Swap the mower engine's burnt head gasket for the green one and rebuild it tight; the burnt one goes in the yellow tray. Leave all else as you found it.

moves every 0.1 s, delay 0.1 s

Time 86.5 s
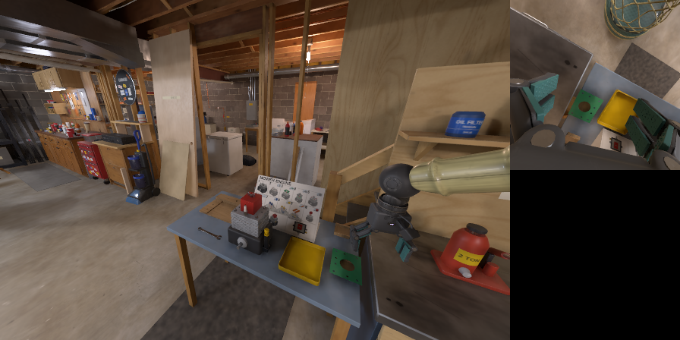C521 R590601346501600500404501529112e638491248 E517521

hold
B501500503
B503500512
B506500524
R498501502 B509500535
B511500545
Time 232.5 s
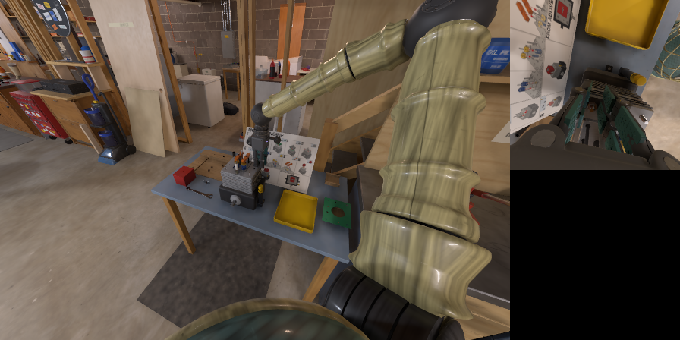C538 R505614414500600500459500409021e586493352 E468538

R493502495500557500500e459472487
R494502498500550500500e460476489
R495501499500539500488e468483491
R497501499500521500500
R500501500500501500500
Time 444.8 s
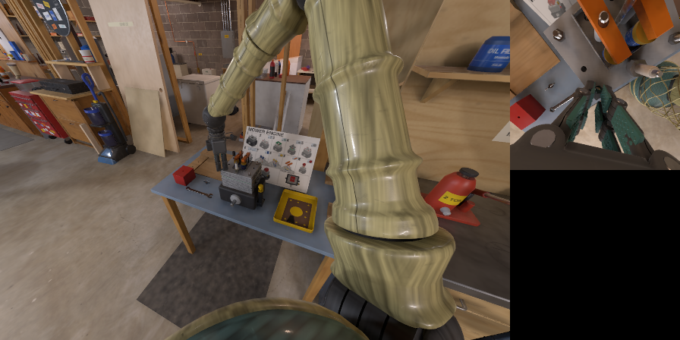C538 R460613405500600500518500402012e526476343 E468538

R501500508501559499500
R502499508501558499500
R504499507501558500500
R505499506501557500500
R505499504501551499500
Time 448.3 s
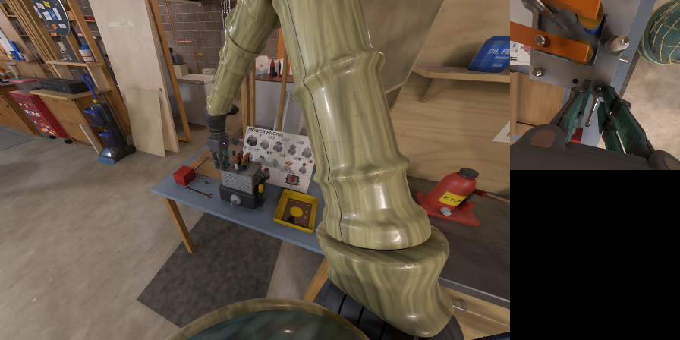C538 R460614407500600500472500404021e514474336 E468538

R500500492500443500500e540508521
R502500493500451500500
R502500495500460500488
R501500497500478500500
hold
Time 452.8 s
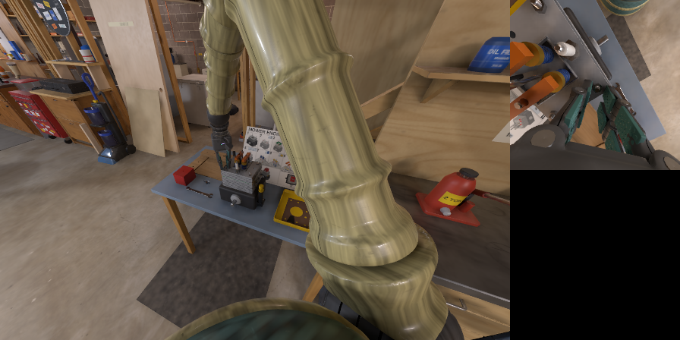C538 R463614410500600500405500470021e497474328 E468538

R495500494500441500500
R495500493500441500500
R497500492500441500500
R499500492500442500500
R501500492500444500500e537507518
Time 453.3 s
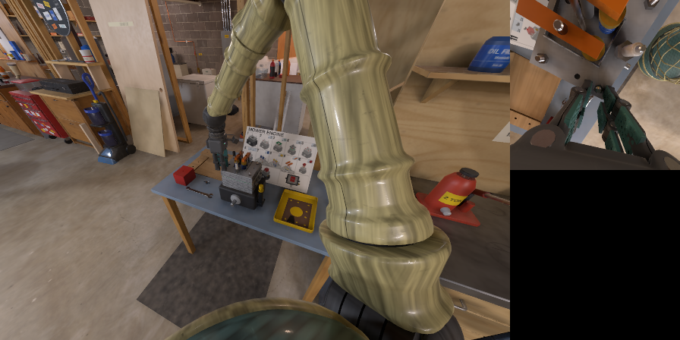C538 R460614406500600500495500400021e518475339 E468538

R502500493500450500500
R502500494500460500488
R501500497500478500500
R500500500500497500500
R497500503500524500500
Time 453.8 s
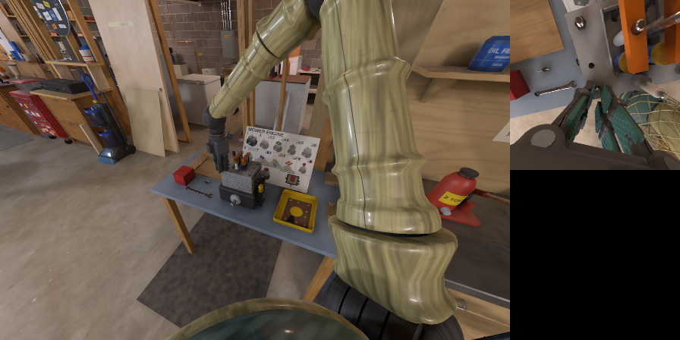C538 R461614403500600501560500420012e533478346 E468538

R496499506500547500500
R497499508500557500496
R499499508501560500500
R501499508501560500500
R502499508501560500500
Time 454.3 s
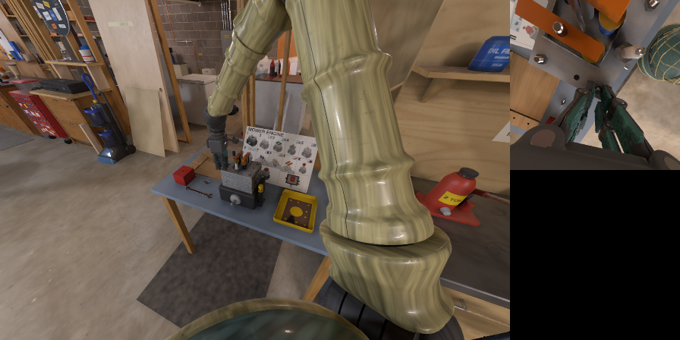C538 R461614406500600499485499401012e518475339 E468538

R504499507501559499500
R505499506501557499500
R505499505501551499500
R504499504501541499500
R502499503501523499500
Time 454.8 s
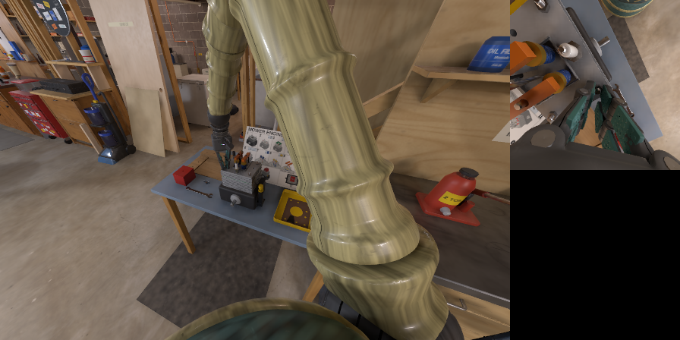C538 R463614409499600500404499474012e498474329 E468538

R500498502501508499500
hold
hold
R496499501501475500510
R493499499501450500509
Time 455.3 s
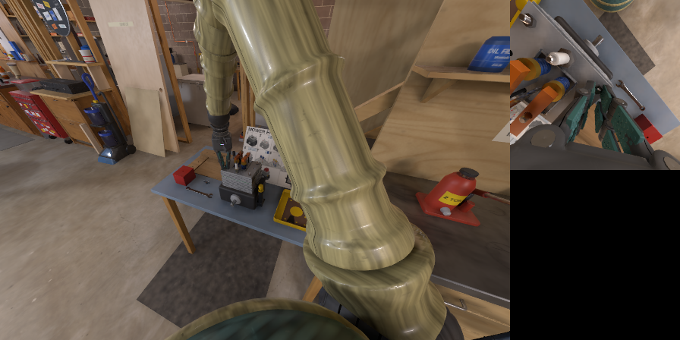C538 R464614409501600500402501482012e493475326 E468538

R493499497500442500500
R495500494500442500500
R495500492500441500500e539501520
R497500492500441500500e539503520
R499500492499442500500e541506521
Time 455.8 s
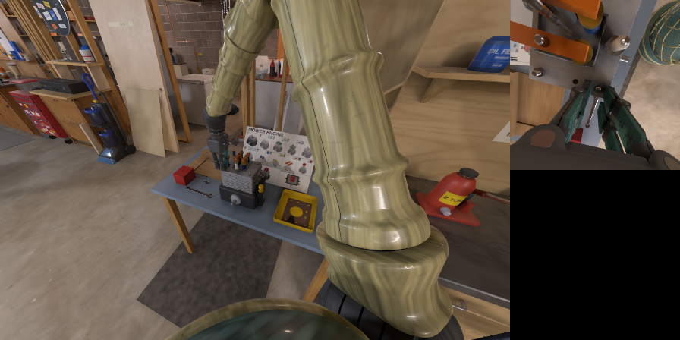C538 R461614407500600501462501408021e513474336 E468538

R501500492499443500500
R502500493500450500500
R502500495500460500488
R500500497500477500500
R499500499500498500500
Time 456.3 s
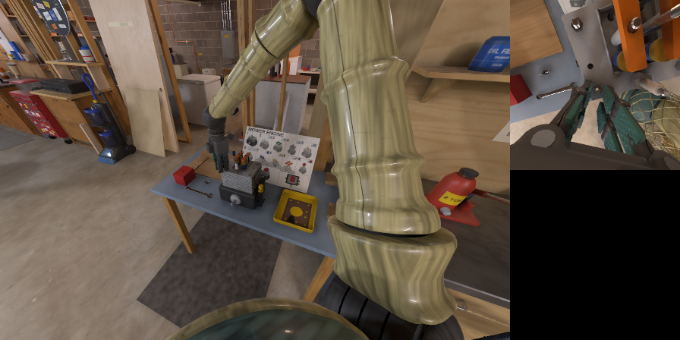C538 R461614403500600500559500420013e533478346 E468538

R498500503500525500500
R497499506500547501500
R498499508500557500496
R499499508500559500500
R501499508501559499500
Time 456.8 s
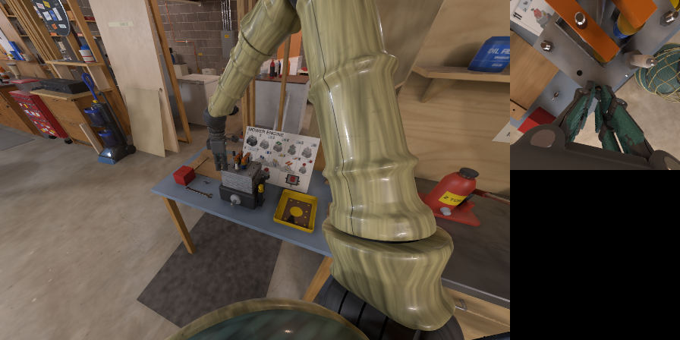C538 R460614406500600499495499400012e523476341 E468538

R502499508501559499500
R504499507501558499500
R505499506501557499500
R505499505501550499500
R504498503501536499510
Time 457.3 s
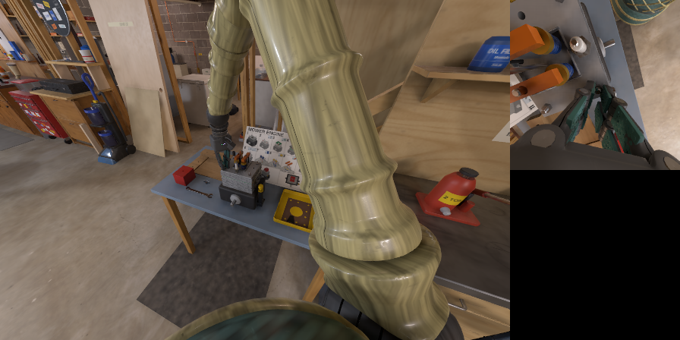C538 R463614409499600500409499459012e502474331 E468538

R499498501501499499509
R495499499501462499500
R494499497501446500500
R494499496500444501500
R495499496500456501500
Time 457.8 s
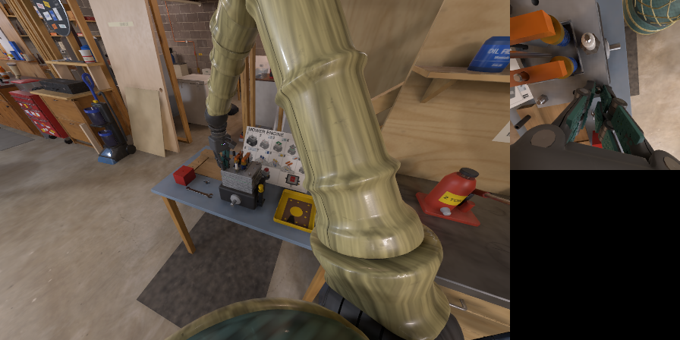C538 R462614409501600501423501436012e504474332 E468538

R498500497500471500488
R499500497500486500500
hold
hold
R501499501500506500493
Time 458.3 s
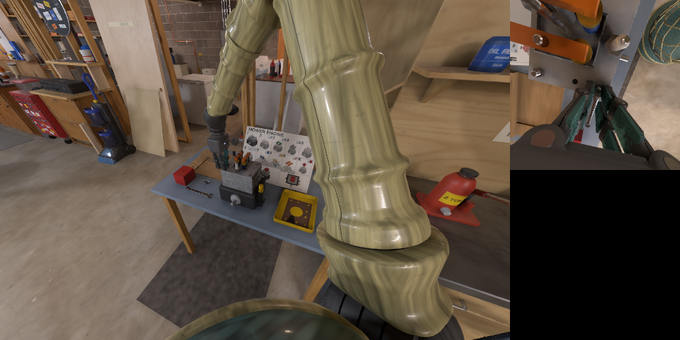C538 R461614407500600500461500408014e514474337 E468538

R501499502500511500500
R501499502500513500500
R502499502500514500500
R501499502501514499500
R501499502501514499500e484499492
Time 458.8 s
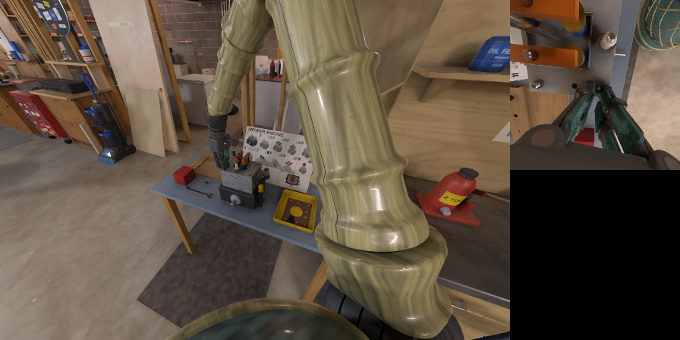C538 R461614408499600500442500418012e511474335 E468538

R501499502500514500500
R502499502500513500500
R502499502501513500500
R502499502501514499500
R502499502500514499500
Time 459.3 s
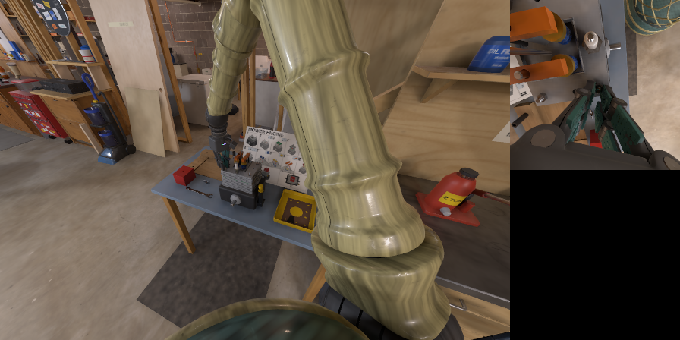C538 R462614409499600500423500436012e505474332 E468538

R501499502500513500500
R502499501501514500500
R502499501501514500500
R502499501500513499500
R502499501500513499500
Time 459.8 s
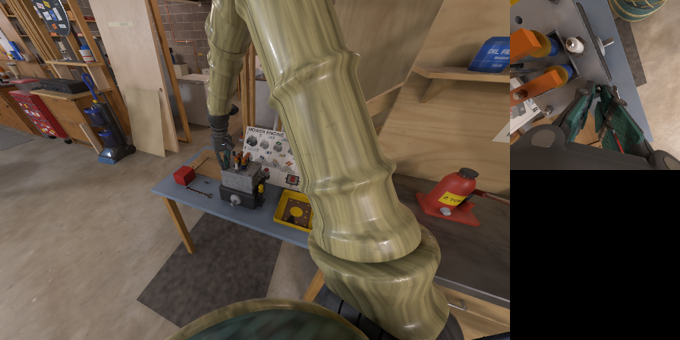C538 R463614409499600501409500458012e500474330 E468538

R502499501500514500500
R502499501500514500500
R502499501501513500500
R501499501501512500500
R501499501500508500500
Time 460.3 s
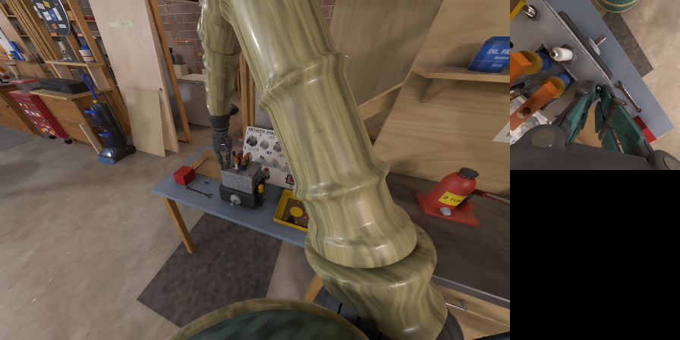C538 R464614410499600501402500482012e495475327 E468538

hold
hold
R497499499500475499510
R493499497500450499500
R494499496500442500500
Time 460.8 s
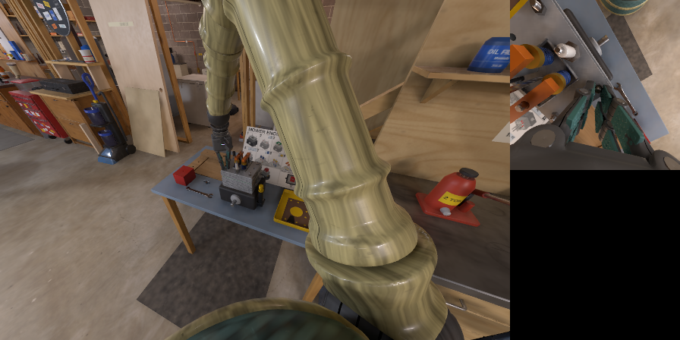C538 R464614410500600501404500472013e497475328 E468538

R495499494500442500500e538499519
R495500492500442500500e538501519
R496500492500441500500e539504520
R499500492500441500500
R501500492500443500500
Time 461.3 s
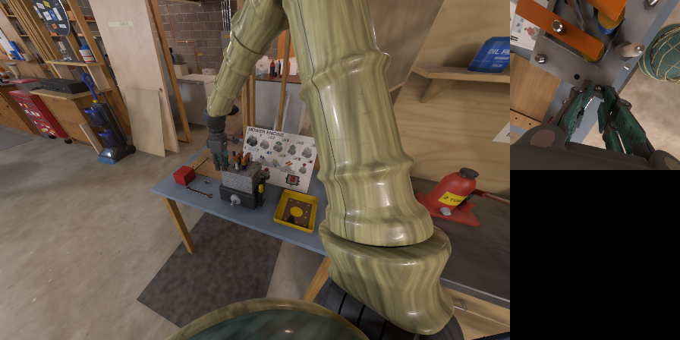C538 R461614406500600501495501400022e517475338 E468538

R502500493499450500500
R502501495499460500487
R501501497500478500500
hold
hold
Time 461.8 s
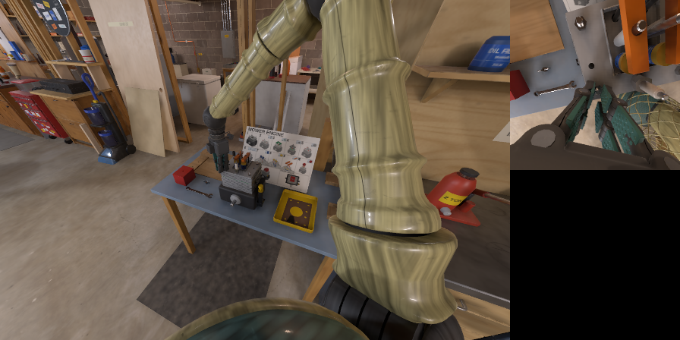C538 R461614403500600501561500421012e534479347 E468538

hold
R499499500500501500496
hold
hold
R499499500500506500490
R498499500500512501500
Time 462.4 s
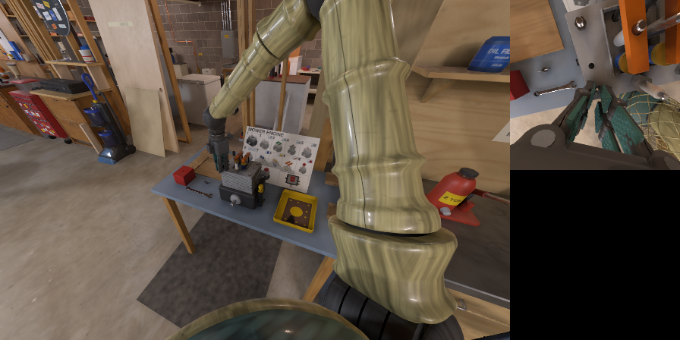C538 R461614403501600500560500420012e534479347 E468538

R498499501500515500500
R498499501500515500500
R498499501500515500500
R498499501500514500500
R500500499500499500500
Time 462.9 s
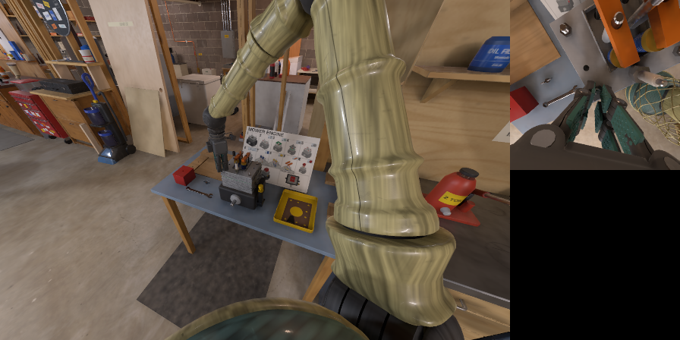C538 R461614404500600500539500408012e529477344 E468538

hold
hold
hold
hold
R499500499500499500510
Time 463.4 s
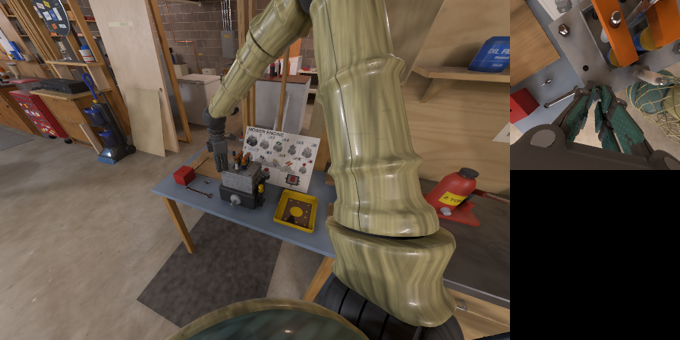C538 R461614404500600500539500408012e529477344 E468538

R500500499500499500509
hold
hold
R499499501
R499485501
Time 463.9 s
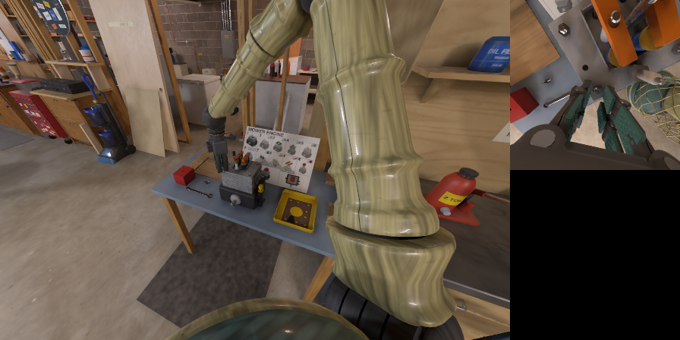C538 R461614404500600500540500408021e529477344 E468538

R499468500500501500507
R488472502500508500500
R472489506500516500500
R461514511500520500500
R458531512500520500500
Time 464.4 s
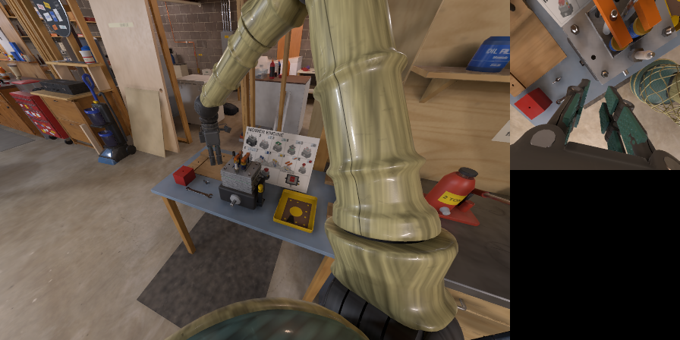C538 R453605406500600500525500403028e526475341 E468538

R462540510500521500500
R465544509501522500500
R465547509501522500500
R464547509501521501500
R465547509501520501500
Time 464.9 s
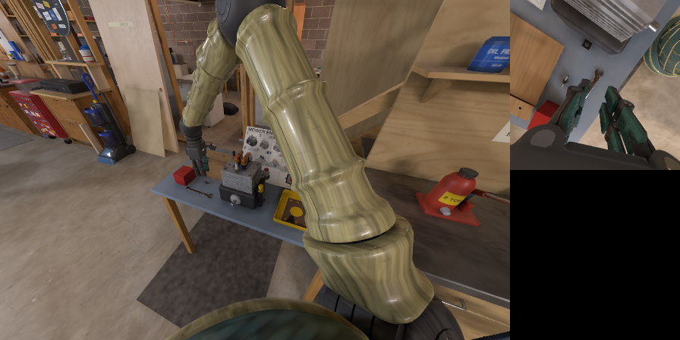C538 R432628412501600500484500401028e498489346 E468538

R467545509501519500500
R478531506501513500500
R491513502
hold
R501498500501500501500
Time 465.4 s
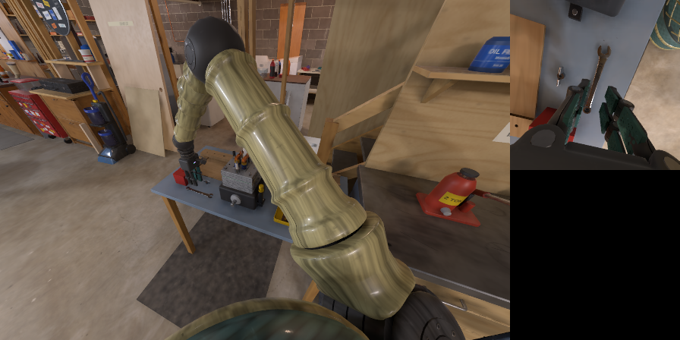C538 R421644414501600500462500407028e480505349 E468538

R500500500
hold
R501511499500499500500
R502524500
R501530500500499500500
